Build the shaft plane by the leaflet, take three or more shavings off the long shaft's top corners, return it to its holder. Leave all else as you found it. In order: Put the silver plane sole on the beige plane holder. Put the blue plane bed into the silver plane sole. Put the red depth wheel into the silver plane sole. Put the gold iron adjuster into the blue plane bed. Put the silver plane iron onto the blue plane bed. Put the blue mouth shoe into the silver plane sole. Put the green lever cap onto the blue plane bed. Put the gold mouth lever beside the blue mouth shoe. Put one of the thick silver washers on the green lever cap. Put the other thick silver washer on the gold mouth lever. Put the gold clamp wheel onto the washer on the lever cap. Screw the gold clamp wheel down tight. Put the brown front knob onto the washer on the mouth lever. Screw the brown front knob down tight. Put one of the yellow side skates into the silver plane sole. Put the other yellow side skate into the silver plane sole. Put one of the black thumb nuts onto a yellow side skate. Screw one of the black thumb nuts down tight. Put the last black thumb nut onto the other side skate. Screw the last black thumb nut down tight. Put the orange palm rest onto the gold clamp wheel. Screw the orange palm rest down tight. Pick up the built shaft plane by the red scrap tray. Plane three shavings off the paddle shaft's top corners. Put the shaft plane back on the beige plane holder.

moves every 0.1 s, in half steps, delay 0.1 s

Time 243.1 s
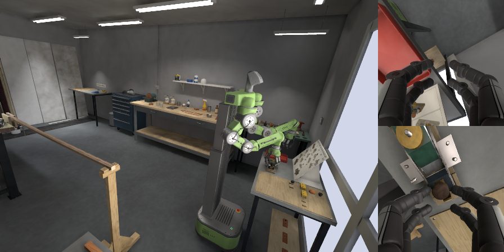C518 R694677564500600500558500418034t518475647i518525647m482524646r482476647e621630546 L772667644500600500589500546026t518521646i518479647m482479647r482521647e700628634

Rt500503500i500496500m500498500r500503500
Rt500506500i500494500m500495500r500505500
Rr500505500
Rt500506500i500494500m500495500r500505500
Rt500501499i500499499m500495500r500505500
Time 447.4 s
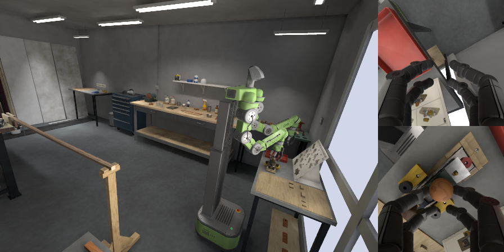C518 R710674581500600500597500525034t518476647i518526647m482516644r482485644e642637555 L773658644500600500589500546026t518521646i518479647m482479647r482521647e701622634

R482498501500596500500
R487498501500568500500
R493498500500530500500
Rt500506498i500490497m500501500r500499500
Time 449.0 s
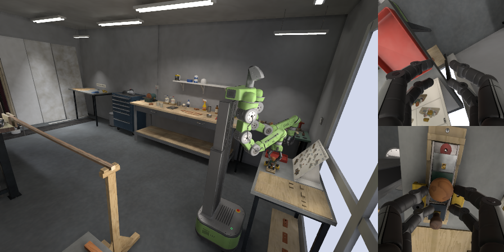C518 R707674581500600500593500464041t518472647i518529647m482522645r482479645e640639555 L772658644500600500589500546026t518521646i518479647m482479647r482521647e701622634

Rr500493502
Rm500504501
R501498497500480500500r500497500
R505498497500446500500
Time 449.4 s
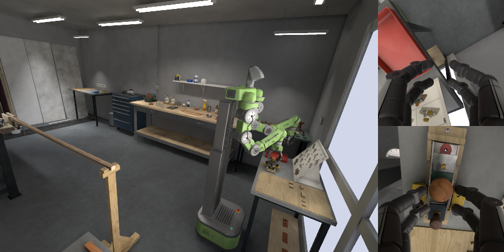C518 R707674581500600500593500464046t518469647i518531647m482529646r482471647e640639555 L772658644500600500589500546026t518521646i518479647m482479647r482521647e701622634

R511500499500418500500r500499500
R513498499500398500500
R514498504500390500500
R513498506500388500500
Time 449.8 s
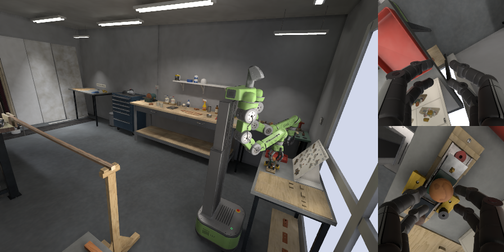C518 R710674581500600500598500521046t518469647i518531647m482530647r482470647e642637555 L772658644500600500589500546026t518521646i518479647m482479647r482521647e701622634

R510498510502386499500
R507498512502386499500
R503498514500388500500
R500498516500388500500
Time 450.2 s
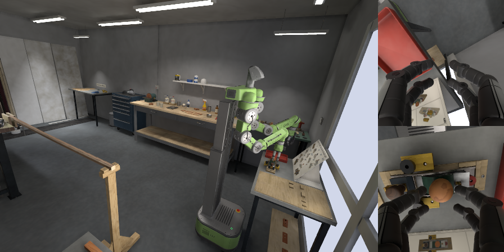C518 R713674583500600500548500588046t518469647i518531647m482530647r482470647e644633556 L773658644500600500589500546026t518521646i518479647m482479647r482521647e701622634

R498500517500386500500
R496500516502386499500
R490498515502388499500
R486498512499388498500
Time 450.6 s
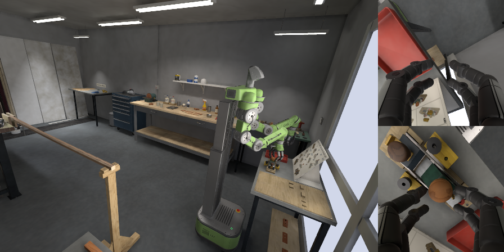C518 R713674587499600500464500593046t518469647i518531647m482530647r482470647e644630557 L772658644499600500589500546026t518521646i518479647m482479647r482521647e701622634

R484498509499386498500
R482498508500386500500
R480498505500386500500
R479498500500386500500
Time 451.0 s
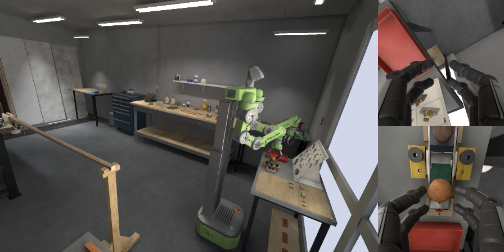C518 R710674590500600500406500534046t518469647i518531647m482530647r482470647e642627558 L772658644499600500589500546026t518521646i518479647m482479647r482521647e701622634

R480498498500386500500
R483500494500386500500
R483500491501388502500
R486498487500388500500
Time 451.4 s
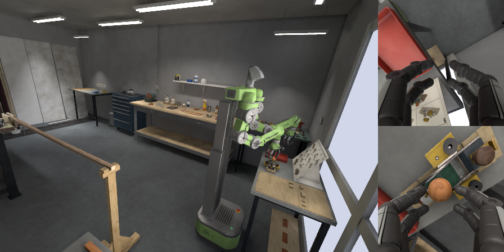C518 R706674589500600500413500450046t518469647i518531647m482530647r482470647e638624556 L772658644499600500589501546026t518521646i518479647m482479647r482521647e701622634

R488498484500386500500
R490500483500386500500
R495498482500386500500
R499498482500386500500
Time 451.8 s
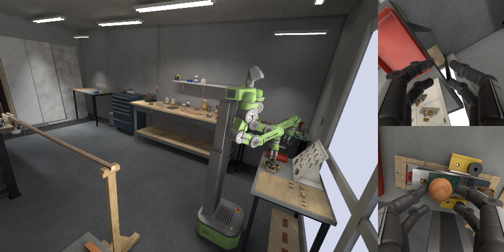C518 R704674586500600500481500402046t518469647i518531647m482530647r482470647e635621554 L772658644499600500589501546026t518521646i518479647m482479647r482521647e701622634

R502500483500394500500
R504500486500406500500
R501498490500432500500
R500498496500468500500
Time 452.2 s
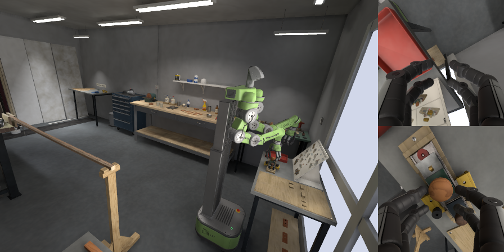C518 R705674583500600500557500418046t518469647i518531647m482530647r482470647e634618553 L772658644500600500589500546026t518521646i518479647m482479647r482521647e701622634

hold
hold
hold
Rt500506500i500494500m500495500r500505500
hold
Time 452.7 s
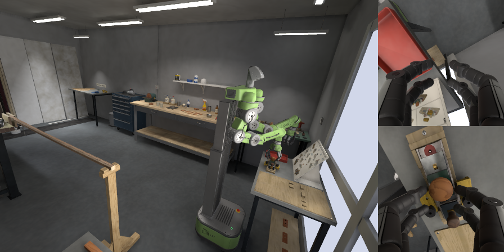C518 R705674582500600500568500427046t518469647i518531647m482530647r482470647e634617553 L772658644500600500589500546026t518521646i518479647m482479647r482521647e701622634

Rt500506500i500494500m500495500r500505500
Rt500505500i500494500m500495500r500505500
Rt500503499i500497499m500498499r500502499
Rt500506498i500492497m500494498r500506498
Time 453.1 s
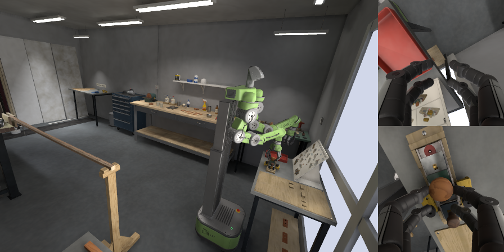C518 R705674582500600500568500427034t518475647i518526647m482524647r482476647e634617553 L772658644500600500589500546026t518521646i518479647m482479647r482521647e701622634

Rt500508497i500488496m500491497r500508497
hold
R497498502502518499500t500508498i500488497m500494499r500506499
R492496507502554499500r500503500
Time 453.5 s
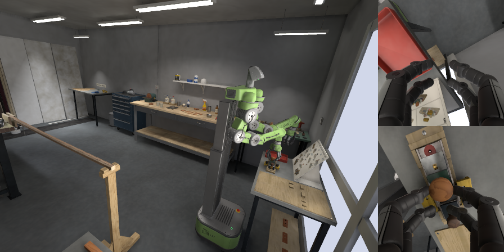C518 R705674582500600500567500426033t518476647i518525647m482516644r482483644e634617553 L773658644499600500589500546026t518521646i518479647m482479647r482521647e701622634

R492496509500584500500
R492496514500602500500
R496498516500610500500
R500498516500614500500
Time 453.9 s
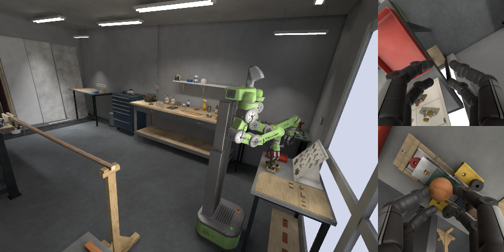C518 R704674585500600500508500400033t518476647i518524647m482514644r482485644e634620553 L773658644499600500589500546026t518521646i518479647m482479647r482521647e701622634

R502498515499614498500
R505498513499614498500
R509498511500614500500
R511498507500614500500
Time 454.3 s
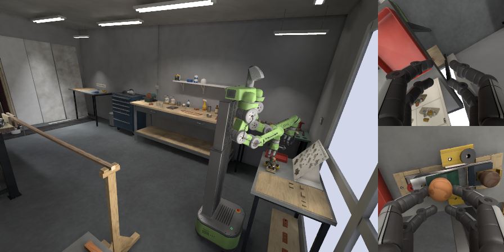C518 R705674589500600500429500429032t518475647i518524647m482514644r482485644e636624555 L772658644500600500589500546026t518521646i518479647m482479647r482521647e701622634

R514496504500614500500
R514498501500614500500
R514498497500614500500
R512498493500614500500
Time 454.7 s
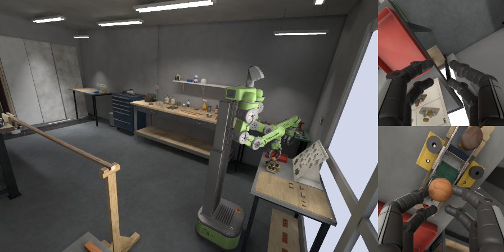C518 R709674590500600500400500508033t518476647i518524647m482514644r482485644e640627557 L773658644500600500589500546026t518521646i518479647m482479647r482521647e701622634

R513498490499614498500
R511498487500616500500
R507498484500614500500
R503498482498614501500
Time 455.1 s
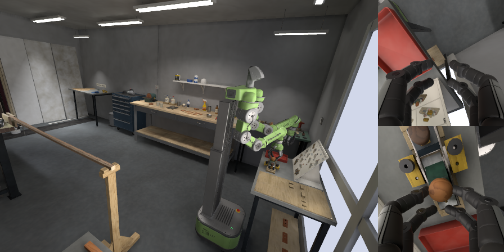C518 R713674588500600501442500581033t518476647i518524647m482514644r482485644e643630558 L773658644500600500589500546026t518521646i518479647m482479647r482521647e701622634

R499498482500614500500
R496498481500614500500
R492498482500614500500
R488498484500612500500i499490497m500501500r500499500
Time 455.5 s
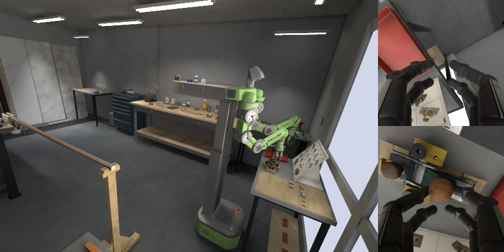C518 R713674584500600500524500597032t518476647i518525647m482514644r482485644e644634557 L773658644499600500589500546026t518521646i518479647m482479647r482521647e701622634

R485498486500614500500e494504494
R483498487501614502500t500507498i499490497
R481498490501614502500i499489497
R481498495500612500500i499488497r500501500
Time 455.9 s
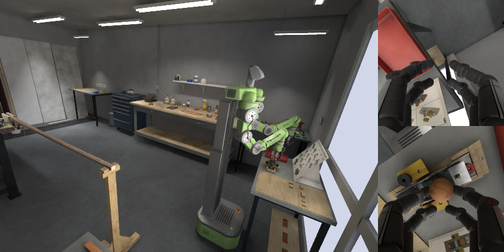C518 R711674581500600500589500545033t518477647i518525647m482515644r482485644e643636555 L772658644499600500589501546026t518521646i518479647m482479647r482521647e701622634

R481498499500606500500t501507498i499488497m500499500
R482498501500596500500i499488497
R487498501500568500500i499488497
R494498501500530500500i499488497
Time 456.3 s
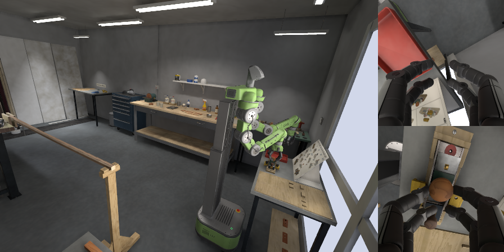C518 R707674581500600500596500471033t519476647i518525647m482514644r482485644e640639555 L772658644499600500589500546026t518521646i518479647m482479647r482521647e701622634

R496498500500508500500t500507498i499489497m500501500r500499500
R497498499i499490497
Rt500506498i499490497m500502500r500498500
Rt500503499i500495499m500501500r500499500
Rt500501500i500500501m500499500r500501500
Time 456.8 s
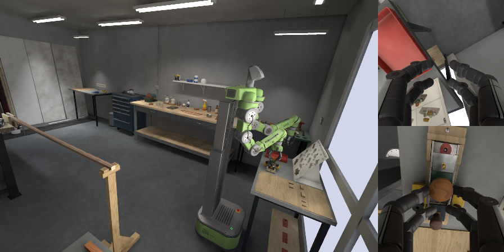C518 R707674581500600500593500464035t519475647i518526647m482515644r482484644e640639555 L772658644500600500589500546026t518521646i518479647m482479647r482521647e701622634

Rt500499500i500501500m500499500r500501500
Rt500499500i500502500m500501500r500499500
Rt500498499i500502499m500503500r500497500
Rt500497499i500503499m500504500r500496500
R497498499t500494500i500505500m500511502r500489502
Rt500496500i500503500m500512502r500489502
Rm500510502r500490502
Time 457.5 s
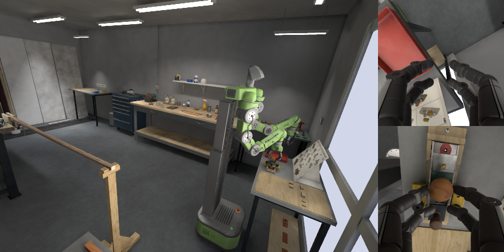C518 R707674581500600500593500464042t519472646i518529647m482519644r482480644e640639555 L772658644499600500589500546026t518521646i518479647m482479647r482521647e701622634

Rm500506501
R499498498500480500500r500497501
R505498497500446500500m500502500
R511500499500416500500r500499500
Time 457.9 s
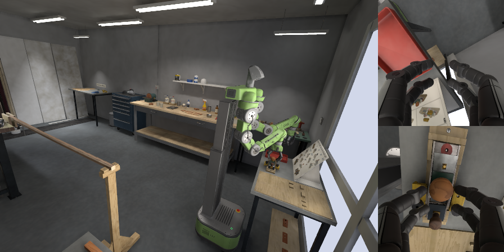C518 R707674581500600500595500470045t519469646i518531647m482529646r482471646e640639555 L772658644500600500589500546026t518521646i518479647m482479647r482521647e701622634

R513500499500398500500m500501500
R514498504500390500500
R513498506500388500500
R510498510502388499500
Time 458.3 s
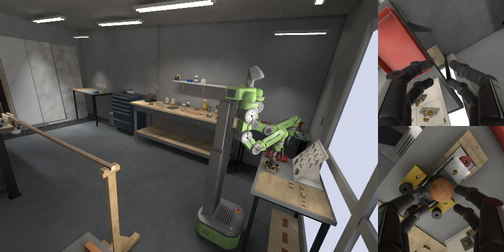C518 R711674581500600500591501541045t519469646i518531647m482530646r482470646e642636555 L773658644499600500589500546026t518521646i518479647m482479647r482521647e701622634

R507498512502386499500
R503498514500386500500
R500498516500388500500
R498498517502388499500
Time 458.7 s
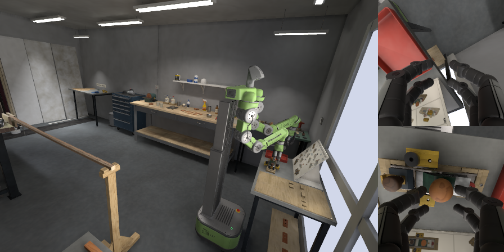C518 R713674584499600500528500596045t519469646i518531647m482530646r482470646e644633556 L772658644500600500589500546026t518521646i518479647m482479647r482521647e701622634

R496498516502386499500
R490498515499386498500
R486500512499386498500
R485498511502386499500
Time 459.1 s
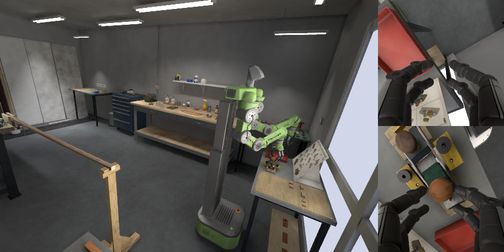C518 R712674588500600500445500584045t519469646i518531647m482530646r482470646e644630558 L773658644499600500589501546026t518521646i518479647m482479647r482521647e701622634

R482498508500388500500
R480498505500388500500
R481500499500386500500
R480500498500386500500
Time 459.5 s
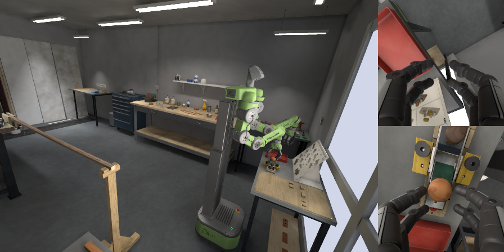C518 R709674590500600500401500513045t519469646i518531647m482530646r482470646e641627557 L772658644499600500589501546026t518521646i518479647m482479647r482521647e701622634

R480498493500388500500
R482498489500388500500
R486498487500386500500
R489500485500386500500
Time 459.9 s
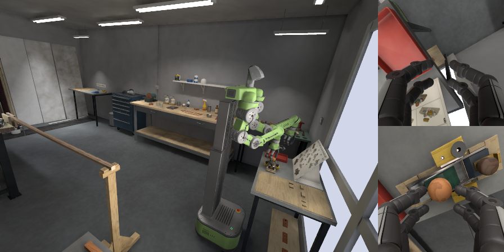C518 R706674589500600500426500433045t519469646i518531647m482530646r482470646e637624556 L772658644499600500589501546026t518521646i518479647m482479647r482521647e701622634

R491500484500386500500
R495498482500388500500
R498498480500388500500
R502498483500392500500
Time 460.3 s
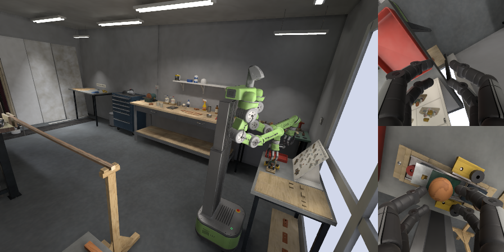C518 R704674585500600500503500400045t519469646i518531647m482530646r482470646e634621554 L772658644499600500589501546026t518521646i518479647m482479647r482521647e701622634

R504500486500404500500
R502500492500432500500e503478498 Le502502499
R500498496500468500500
hold
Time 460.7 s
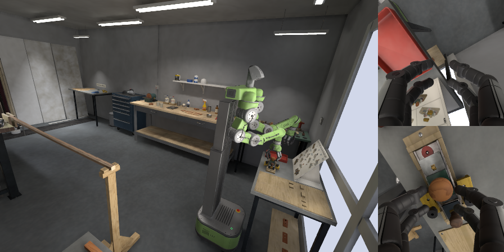C518 R705674582500600500566500425045t519469646i518531647m482530646r482470646e634617553 L772658644500600500589500546026t518521646i518479647m482479647r482521647e701622634

hold
hold
Rt500505500i500495500m500495500r500505500
hold
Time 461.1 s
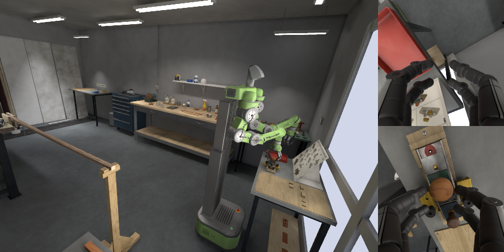C518 R705674582500600500569500427045t519469646i518531647m482530646r482470646e634616553 L772658644500600500589500546026t518521646i518479647m482479647r482521647e701622634

Rt500505500i500495500
Rt500505500i500499500m500496500r500505500
R497500499t500501500i500498499m500499500r500501500
Rt500504499i500493498m500495499r500505499
Rt500507498i500487497m500491498r500508498
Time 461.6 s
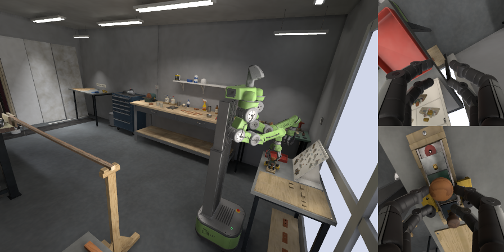C518 R705674582500600500568500427037t519474647i518528647m482524646r482476646e634616553 L772658644500600500589500546026t518521646i518479647m482479647r482521647e701622634

Ri500488497
R496498500500520500500t500508498i500487497m500493498r500507498
R492498507500554500500i500488497
R493500511500584500500
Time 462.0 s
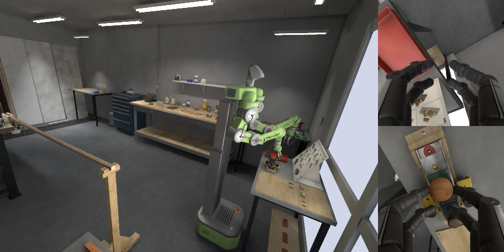C518 R705674582500600500564500423035t519474647i518525646m482516644r482484644e634616553 L772658644499600500589500546026t518521646i518479647m482479647r482521647e701622634

R493500516500602500500
R496498516499610498500
R498498517499614498500
R502498515500614500500
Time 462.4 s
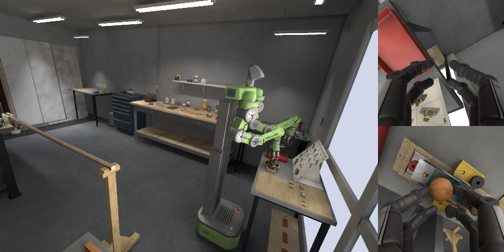C518 R704674586500600500497500400034t519475647i518525646m482514644r482486644e634620554 L772658644500600500589500546026t518521646i518479647m482479647r482521647e701622634

R505498513500614500500
R509498511500614500500
R511498507500614500500
R512498505500614500500
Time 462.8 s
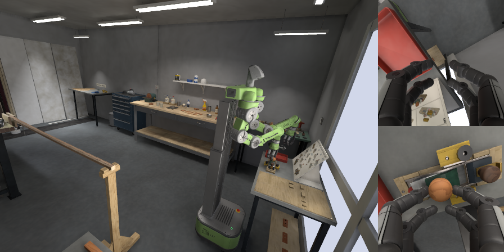C518 R706674589499600500422500437034t518475647i518525646m482514644r482486644e637624556 L773658644500600500589500546026t518521646i518479647m482479647r482521647e701622634

R514498501499614498500
R515500498499614498500
R513498495500614500500
R513498490500614500500
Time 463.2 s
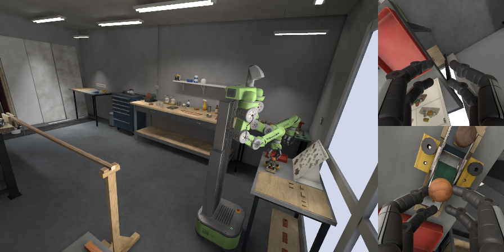C518 R710674590500600500402500519033t518475647i518524646m482514644r482486644e641627557 L773658644500600500589500546026t518521646i518479647m482479647r482521647e701622634

R512498489500614500500
R507498484500614500500
R504498484499612498500
R502498483499614498500
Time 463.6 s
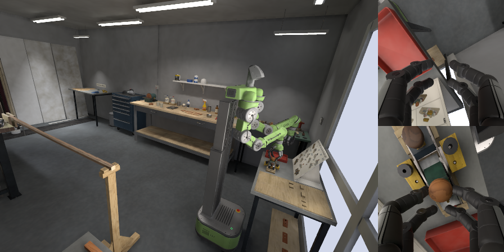C518 R713674588500600500451499587033t518475647i518525646m482514644r482486644e644630557 L773658644500600500589500546026t518521646i518479647m482479647r482521647e701622634

R496498481500614500500
R494498481500614500500
R490500483500612500500
R487498485500612500500
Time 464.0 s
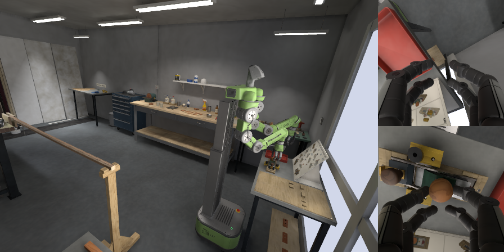C518 R713674584500600500534500594033t518476647i518525646m482514644r482486644e644634556 L773658644499600500589501546026t518521646i518479647m482479647r482521647e701622634

R483498487500614500500
R482500489500614500500
R481498495500614500500
R480498498501608502500
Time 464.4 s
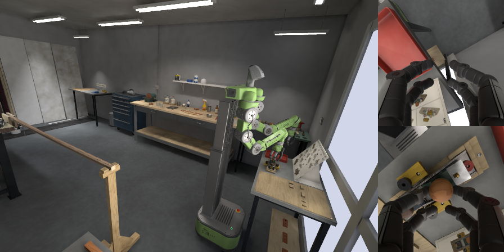C518 R710674581501600500594499535033t519476647i518525646m482514644r482486644e642637555 L773658644499600500589501546026t518521646i518479647m482479647r482521647e701622634

R483500498501594502500
R487498501500568500500
R491498501500532500500
hold
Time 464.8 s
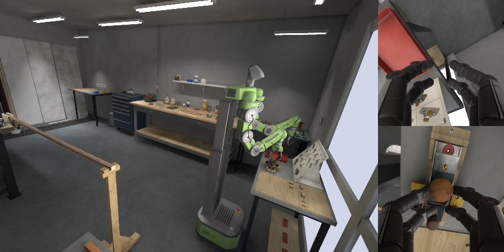C518 R707674581500600500595500467033t519476647i518525646m482514644r482486644e640640555 L773658644499600500589501546026t518521646i518479647m482479647r482521647e701622634

R497498499
hold
Rt500504499i500495499
Rt500501500i500500501
Rt500499500i500501500m500501500r500499500
Rt500498500i500501500m500502500r500498500
Rt500498499i500502499m500503500r500497500
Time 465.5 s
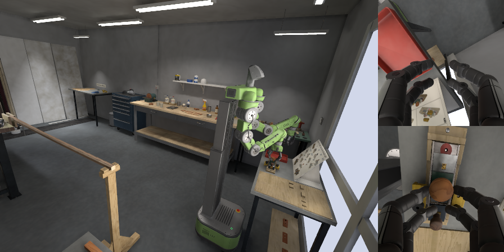C518 R707674581500600500593500464036t519475647i518527647m482515644r482485644e640640555 L772658644500600500589500546026t518521646i518479647m482479647r482521647e701622634

Rt500497499i500503499m500504500r500496500
Rt500495500i500505500m500511502r500489502
Rt500496500i500504500m500511502r500488502
Ri500501500m500510502r500490502
